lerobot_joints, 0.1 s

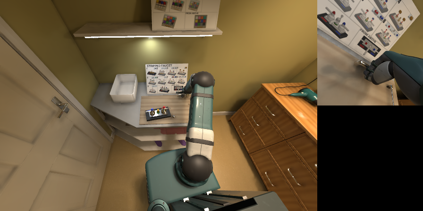R joints 22 57 86 0 0, 680 -234 44, 0 0 -100, 93 -37 0, 0, tips 14 42 123, 24 50 125, 6 50 125. Torso joints 655. Base. Head -12 52. Camera 14 157 821, 61 -13 -78, -21 -98 0
{"j1.pos": 22.0, "j2.pos": 57.0, "j3.pos": 85.8, "j4.pos": 0.1, "j5.pos": -0.2, "grip.pos": 0, "thumb_x.pos": 14.2, "thumb_y.pos": 41.6, "thumb_z.pos": 123.1, "index_x.pos": 23.5, "index_y.pos": 49.6, "index_z.pos": 125.1, "middle_x.pos": 6.0, "middle_y.pos": 49.8, "middle_z.pos": 125.1, "t1.pos": 655.4, "forward.pos": 0.0, "left.pos": 0.0, "turn_left.pos": 0.0, "pan.pos": -12.1, "tilt.pos": 51.6}

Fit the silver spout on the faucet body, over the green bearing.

{"j1.pos": 21.1, "j2.pos": 59.8, "j3.pos": 79.8, "j4.pos": 3.3, "j5.pos": -0.2, "grip.pos": 0, "thumb_x.pos": 13.5, "thumb_y.pos": 43.0, "thumb_z.pos": 122.6, "index_x.pos": 23.3, "index_y.pos": 48.7, "index_z.pos": 125.0, "middle_x.pos": 5.5, "middle_y.pos": 48.9, "middle_z.pos": 124.8, "t1.pos": 655.4, "forward.pos": 0.0, "left.pos": 0.0, "turn_left.pos": 0.0, "pan.pos": -12.1, "tilt.pos": 51.6}
